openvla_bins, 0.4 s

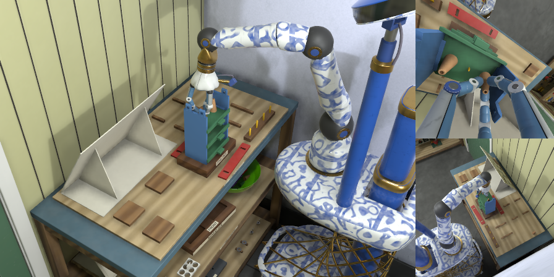R -19 -96 1671, -9 83 55, -54 42 -73, 11, tips 0 -12 146, 11 7 147, -14 8 146. Base. Camera 1290, 0 -75 -67

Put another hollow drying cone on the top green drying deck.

128 134 134 128 128 128 0 128 128 128 128 128 128 128 128 128 128 128 128
